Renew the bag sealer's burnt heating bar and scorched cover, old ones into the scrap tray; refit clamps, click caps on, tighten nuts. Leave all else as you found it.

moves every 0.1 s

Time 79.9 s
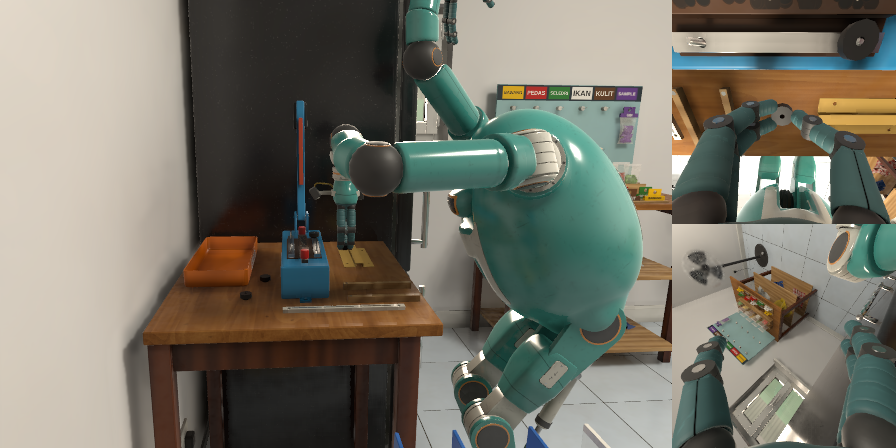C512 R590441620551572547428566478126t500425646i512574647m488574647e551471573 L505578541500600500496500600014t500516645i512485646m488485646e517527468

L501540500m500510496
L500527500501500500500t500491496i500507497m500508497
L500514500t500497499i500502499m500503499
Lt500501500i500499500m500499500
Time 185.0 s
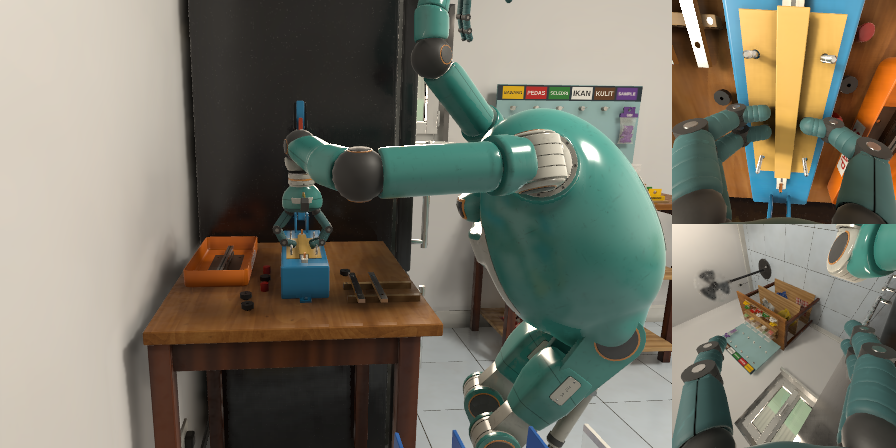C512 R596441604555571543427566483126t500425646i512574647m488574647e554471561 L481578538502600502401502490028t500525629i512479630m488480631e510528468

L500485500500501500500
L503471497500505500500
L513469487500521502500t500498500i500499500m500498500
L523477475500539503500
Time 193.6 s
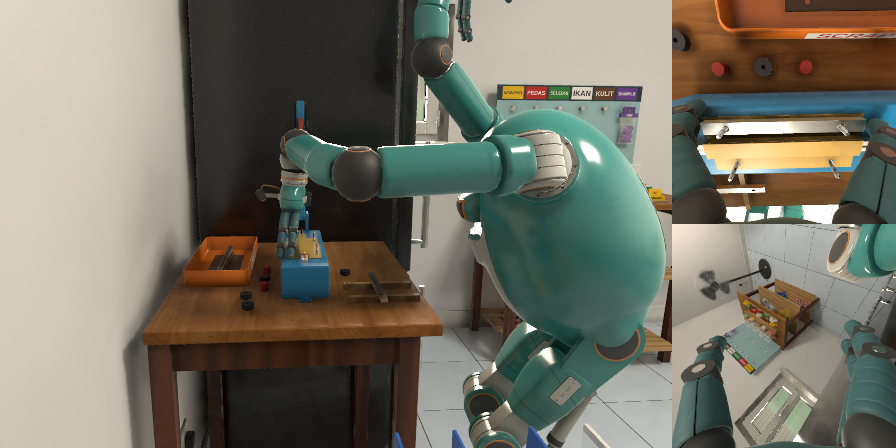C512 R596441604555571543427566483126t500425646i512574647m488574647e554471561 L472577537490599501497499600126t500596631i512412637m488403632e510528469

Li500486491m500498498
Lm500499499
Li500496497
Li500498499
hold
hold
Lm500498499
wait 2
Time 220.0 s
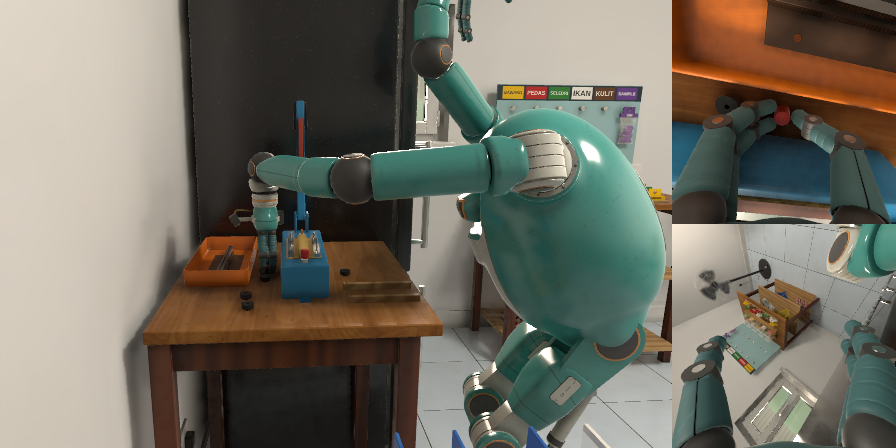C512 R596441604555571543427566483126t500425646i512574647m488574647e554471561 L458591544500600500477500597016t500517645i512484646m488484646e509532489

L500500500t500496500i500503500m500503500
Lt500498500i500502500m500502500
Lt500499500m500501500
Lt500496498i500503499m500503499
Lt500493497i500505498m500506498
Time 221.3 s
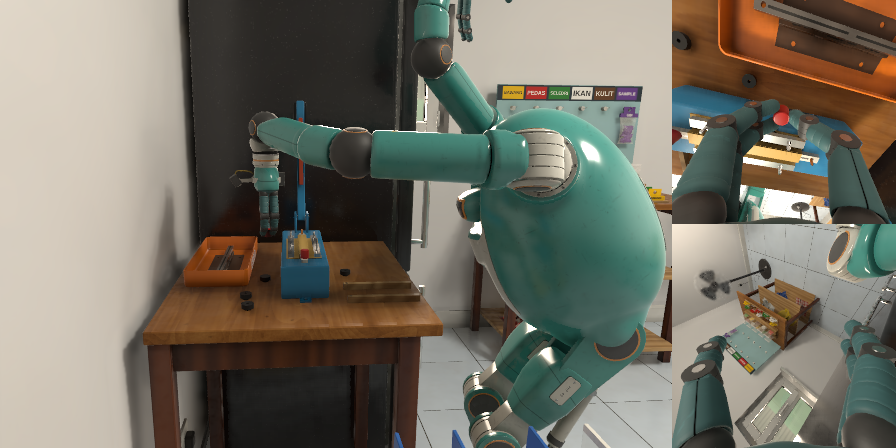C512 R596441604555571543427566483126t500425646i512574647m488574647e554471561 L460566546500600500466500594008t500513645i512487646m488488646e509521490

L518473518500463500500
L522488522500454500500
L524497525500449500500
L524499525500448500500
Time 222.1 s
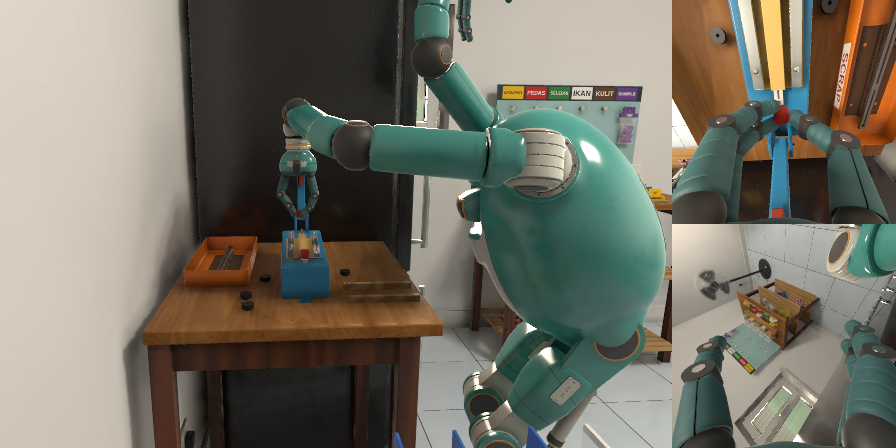C512 R596441604555571543427566483126t500425646i512574647m488574647e554471561 L477561564500600500400500498008t500513645i512487646m488488646e510518498

L505500505500489500500
L502500502501495500500
hold
hold
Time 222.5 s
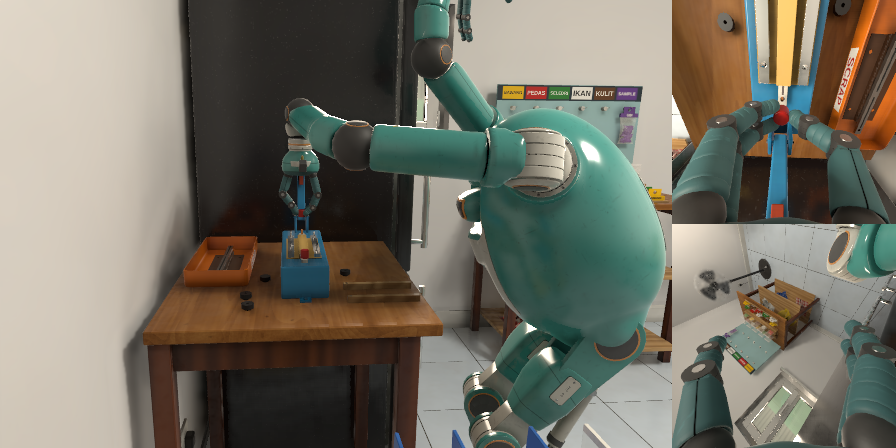C512 R596441604555571543427566483126t500425646i512574647m488574647e554471561 L478561565500600500400500490008t500513645i512487646m488488646e510518498

L500500500
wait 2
L500513499
L500524499
L500525499
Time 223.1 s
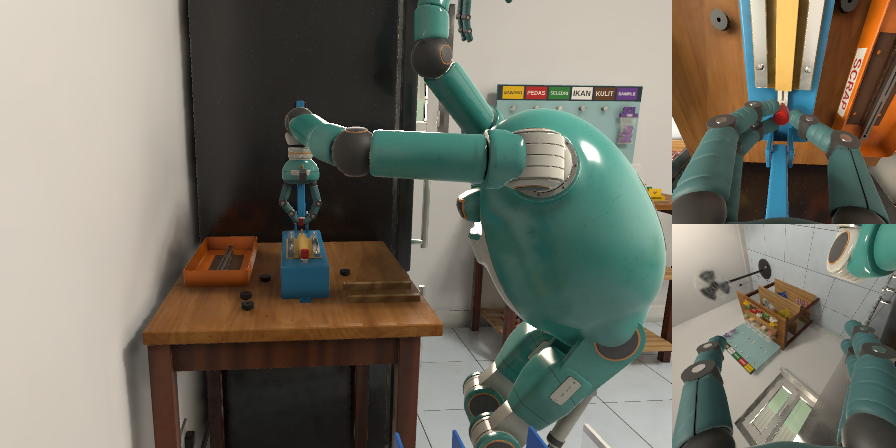C512 R596441604555571543427566483126t500425646i512574647m488574647e554471561 L478567564500600500400500490008t500513645i512487646m488488646e509521497

L500516500
L501508500
hold
L500500500
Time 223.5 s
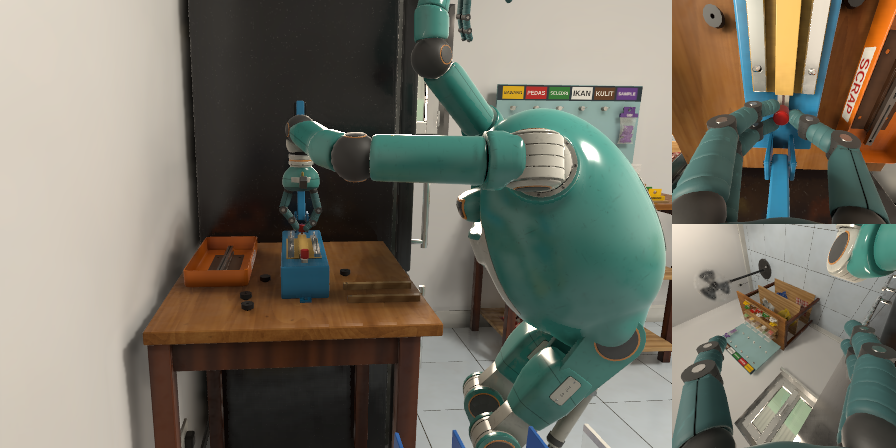C512 R596441604555572543427566483126t500425646i512574647m488574647e554471561 L478570564500600500400500490008t500513645i512487646m488488646e509523497

hold
hold
L500502500
L500504500t500495498i500504499m500505498
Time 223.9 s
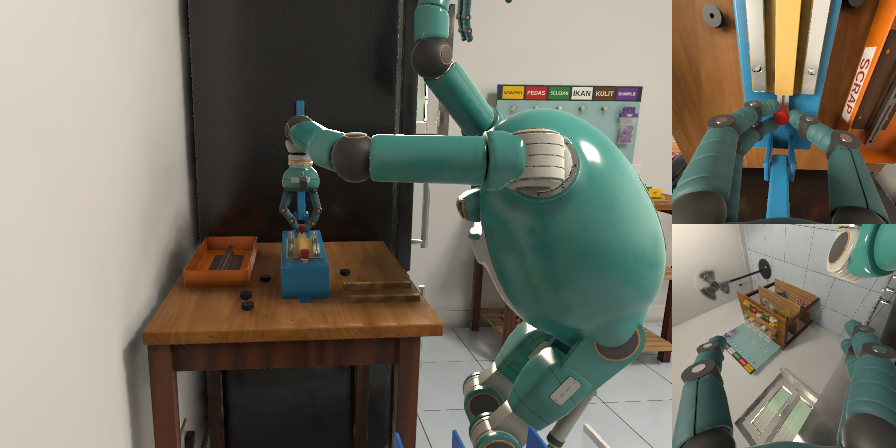C512 R596441604555572543427566483126t500425646i512574647m488574647e554471561 L478571564500600500400500490008t500513645i512487646m488488646e509523497

L500504500t500498499i500501499m500502499
L500502500t500501500i500499500m500499500
Lt500502500i500498500m500498500
Lt500503500i500496500m500496500
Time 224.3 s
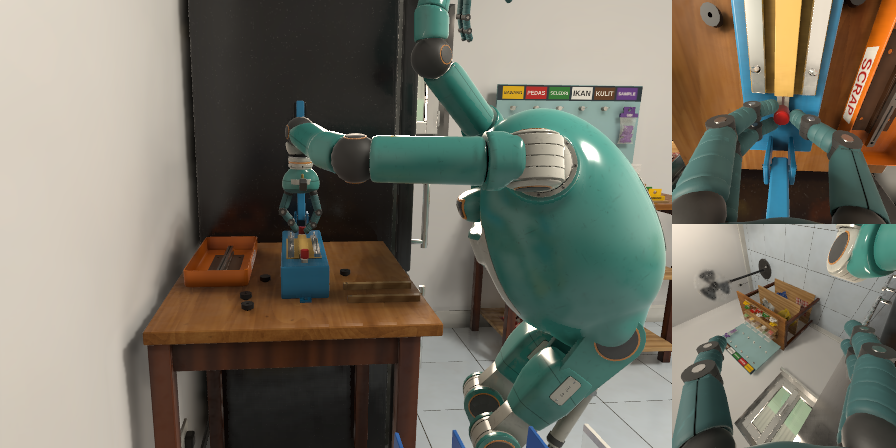C512 R596441604555571543427566483126t500425646i512574647m488574647e554471561 L478572564500600500400500490012t500515645i512486646m488486647e509524497

Lt500504500i500496500m500496500
Lm500496500
Lt500503500m500497500
Li500499500
Li500499500
Lt500501500
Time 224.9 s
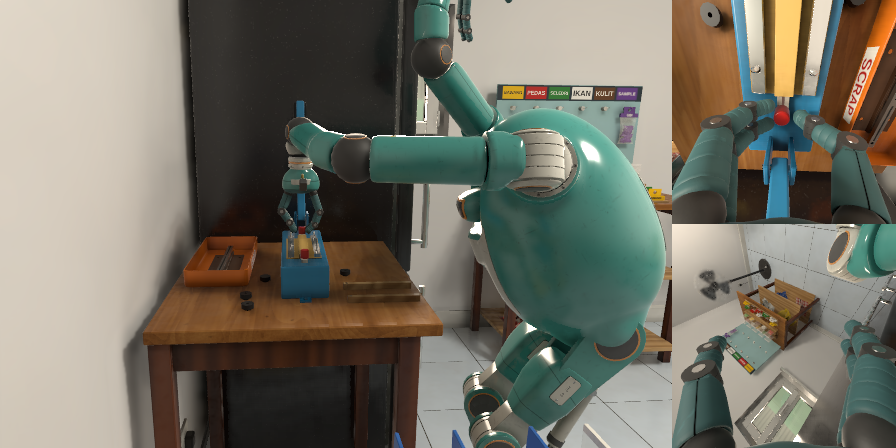C512 R596441604555571543427566483126t500425646i512574647m488574647e554471561 L478572564500600500400500490021t500520645i512482646m488481647e509524497

hold
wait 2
L503491501
L507484501
L513488501
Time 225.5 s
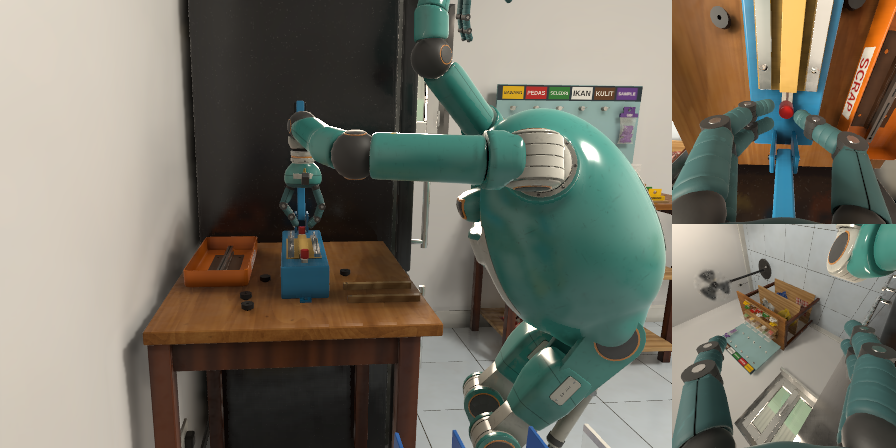C512 R596441604555571543427566483126t500425646i512574647m488574647e554471561 L480567564500600500400500490021t500520645i512482646m488481647e509522497

L516499501
L511505501
L504507501
L501509500499500499500
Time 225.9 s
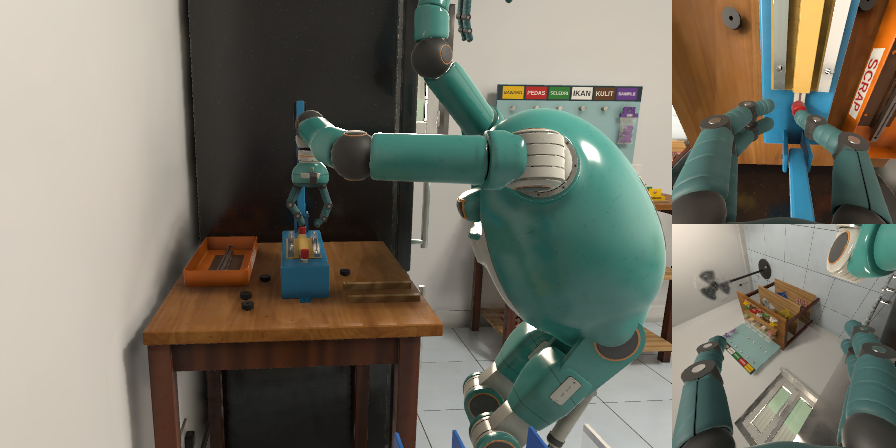C512 R596441604555572543427566483126t500425646i512574647m488574647e554471561 L483568565499600501401499490022t500520645i512482646m488481647e509522495

L501512500t500500501
L501515500
L501517500t500500502
hold
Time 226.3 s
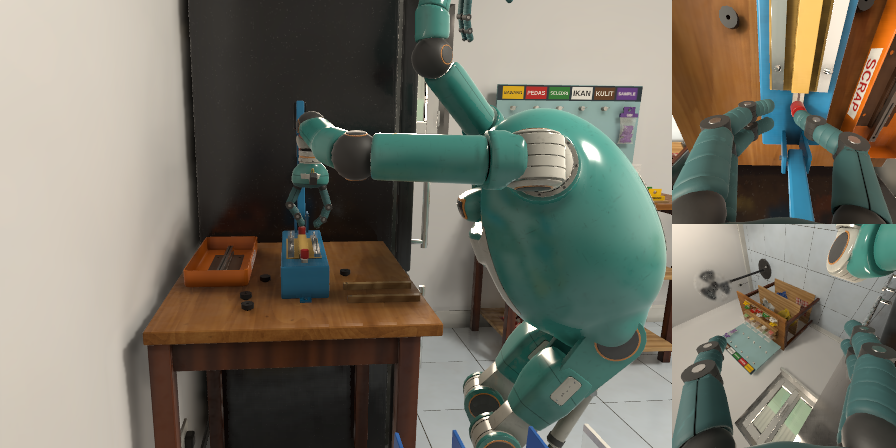C512 R597441604555572543427566483126t500425646i512574647m488574647e554471561 L483568565497600500401497490021t500519644i512482646m488481647e509522495

L502516500
hold
Lt500502503
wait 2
L501507500t500504503i500498500m500499500
L499499500
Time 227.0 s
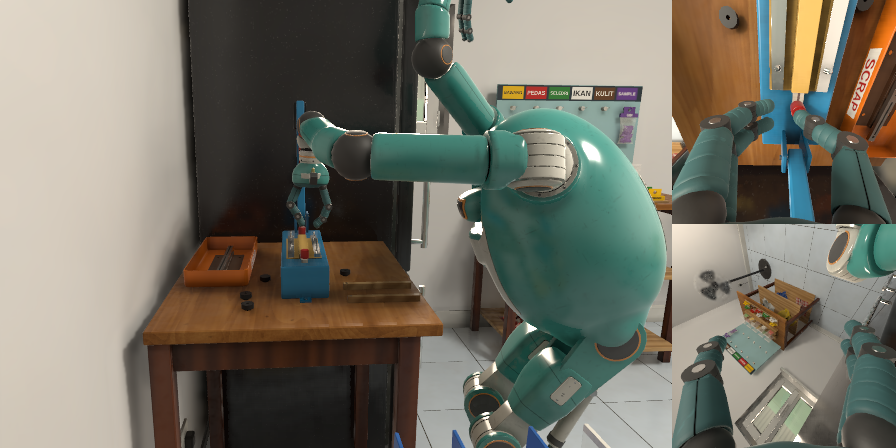C512 R597441604555571543427566483126t500425646i512574647m488574647e554471561 L483568565497600500401497490021t500520645i512481646m488481647e509522495

L490500499
L483504498t500496501i500503501m500504500
L487510499t500491499i500510501m500505500
L495513500t500490498i500509500
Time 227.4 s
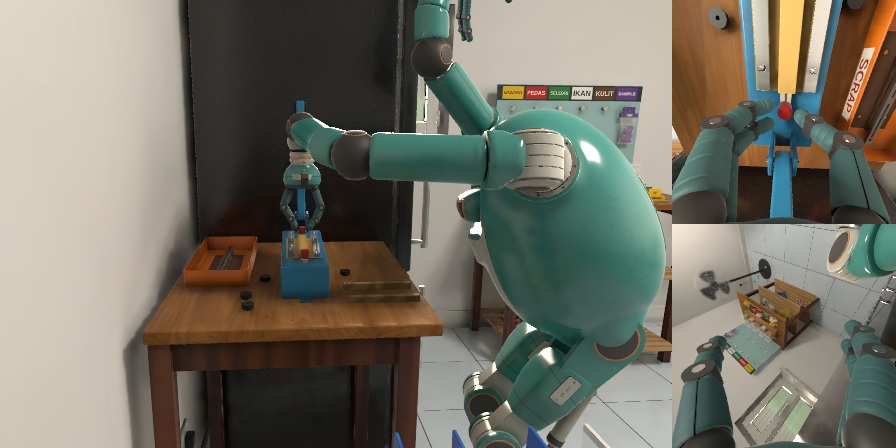C512 R596441604555572543427566483126t500425646i512574647m488574647e555471561 L479570564500600500400500490018t500518647i512482647m488483647e509522497

L499510500i500506499m500505500
Lt500497499i500503499m500505500
L501502500t500492497i500505498m500503499
Lt500487495i500509497m500506497
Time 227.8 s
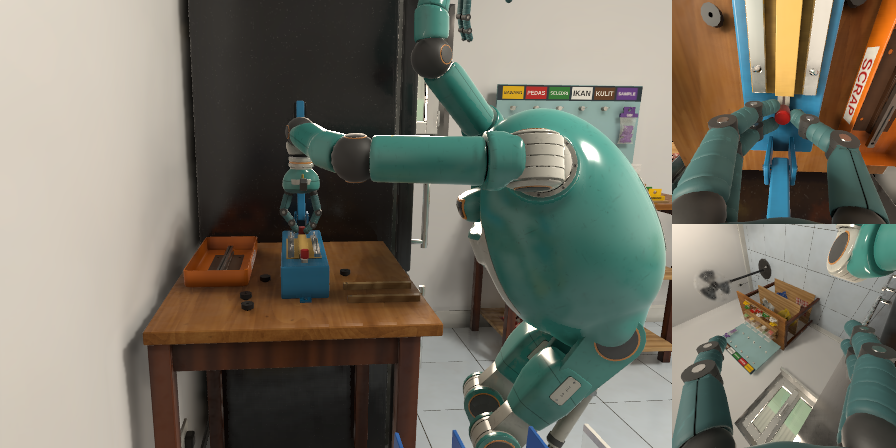C512 R596441604555572543427566483126t500425646i512574647m488574647e554471561 L478572564500600500400500490010t500514646i512488647m488487647e509524497

Lt500482492i500512495m500509495
hold
L501499500m500508497
L501498500
L501498500
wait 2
Lt500492497i500506498m500504498
L501499500t500499500i500501500m500501500
Lt500502500i500499500m500498500
L501500500t500503500i500497500m500497500
L501500500t500503500i500496500m500496500
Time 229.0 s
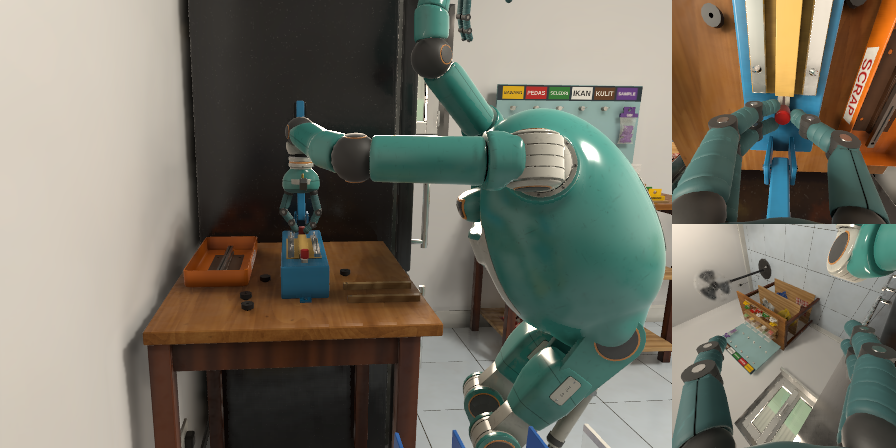C512 R596441604555572543427566483126t500425646i512574647m488574647e554471561 L478572564500600500400500490012t500516646i512487646m488487646e509523497

Lt500507499i500492500m500493500
Lt500507499m500495500
Lt500505499
L499498499t500503500i500496500m500496501
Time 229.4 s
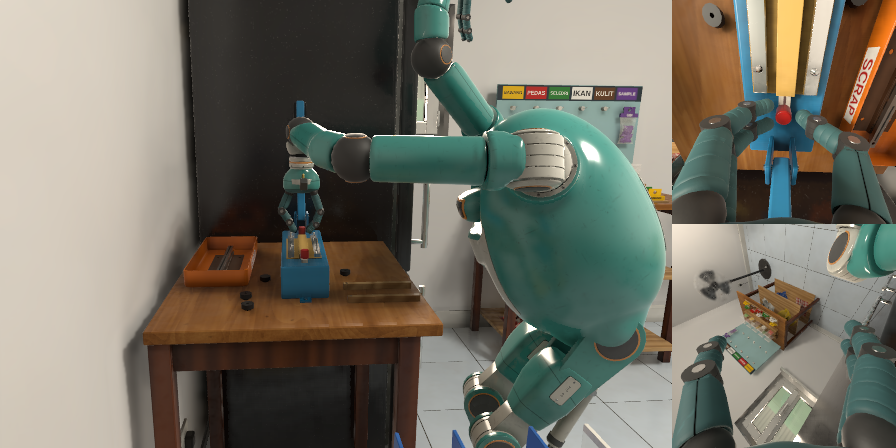C512 R596441604555572543427566483126t500425646i512574647m488574647e554471561 L478572564500600500400500490025t500522645i512480646m488481646e509523497

L498485493500504500500
L495474485500509500500
L490478466500512500500
L486490449500513500500m500499500
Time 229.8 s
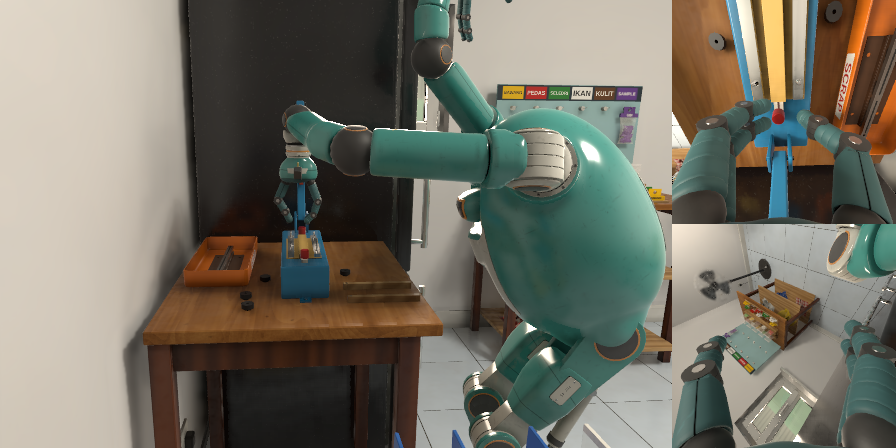C512 R596441605555572543427566483126t500425646i512574647m488574647e554471561 L476564557500600500400500501028t500523646i512478646m488478647e509519491

L484498440500513499500
L483500440500513499500
L483500440500513500500
L484500440500513500500
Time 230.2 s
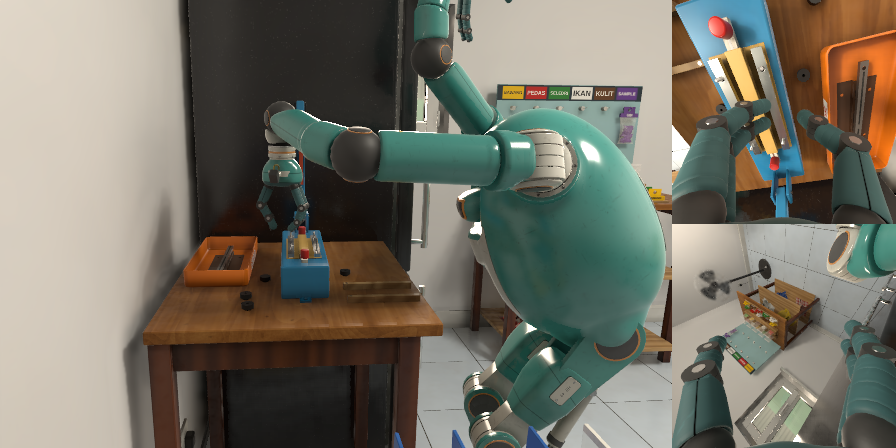C512 R596441604555571543427566483126t500425646i512574647m488574647e554471561 L469563531500600500402500521029t500523646i512478646m488478647e510520470

L483500439500513500500
L483500439499513499500
L483500440499513499500
L483502441500513500500
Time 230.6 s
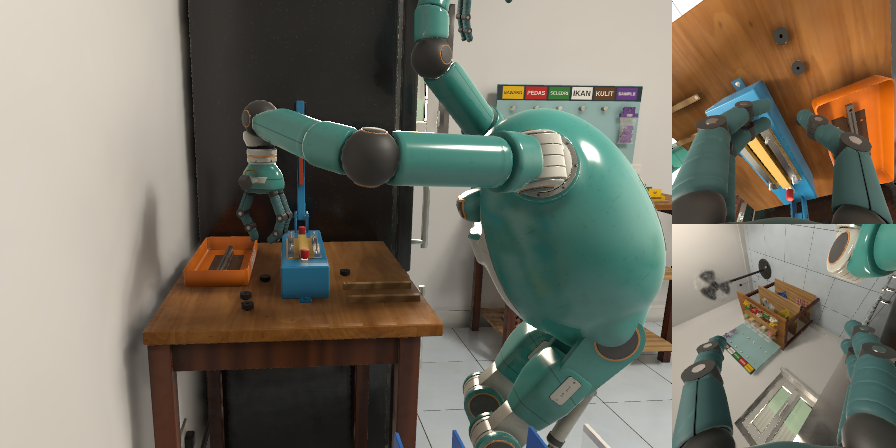C512 R596441604555572543427566483126t500425646i512574647m488574647e554471561 L462563505501600500408501539029t500523646i512478646m488478647e514519454

L485513447500514500500
L489526457500515500500
L493540475499514500500
L498546492499512500500
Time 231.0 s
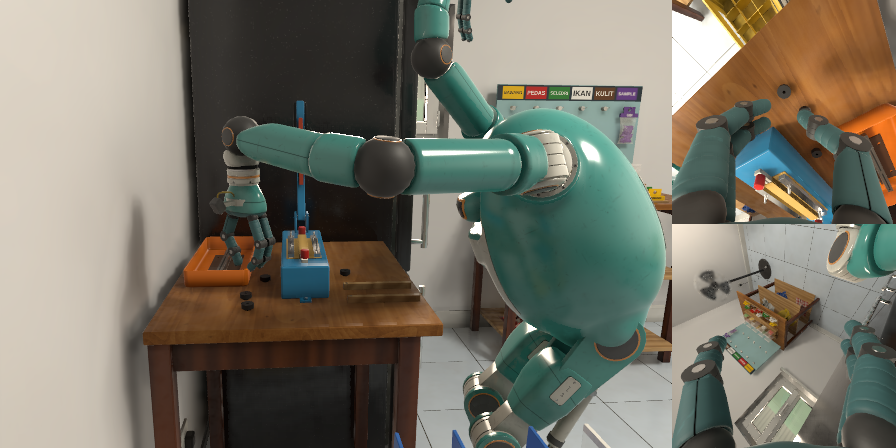C512 R596441604555572543427566483126t500425646i512574647m488574647e554471561 L457573486500600500418500557029t500523646i512478646m488478647e519523445

L500539500500508500500
L500525500500505501500
L501513500
L501505501500501500500
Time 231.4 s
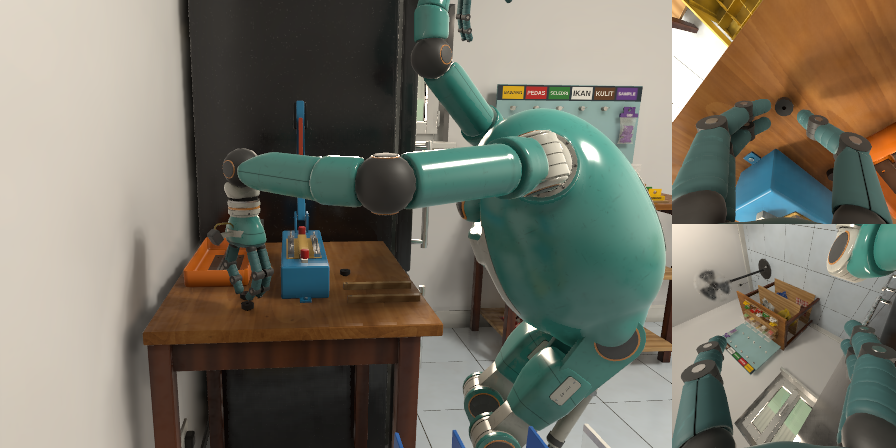C512 R596441604555572543427566483126t500425646i512574647m488574647e554471561 L457585486500600500423500564029t500523646i512478646m488478647e519529445

hold
hold
L500500500
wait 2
L499507500
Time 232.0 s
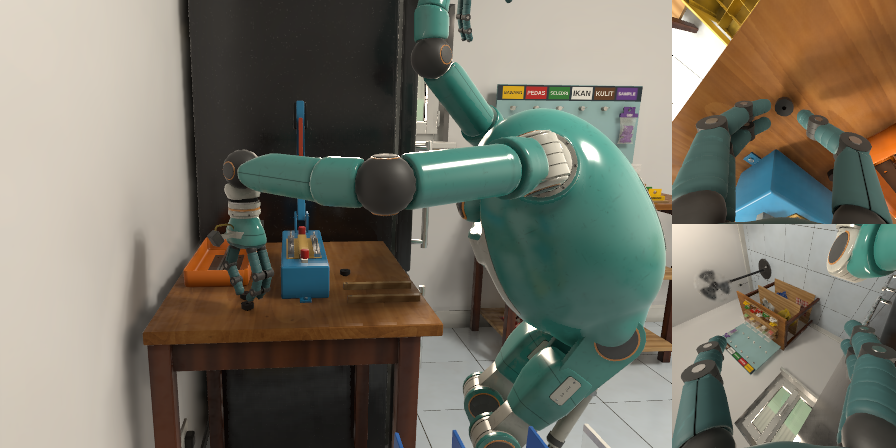C512 R596441604555571543427566483126t500425646i512574647m488574647e554471561 L457586486500600500424500564029t500523646i512478646m488478647e519529445

L499513501t500495500i500504500m500505500
L499515501i500505500
L499511500t500495500m500505500
L500506500t500495500i500505500m500505500
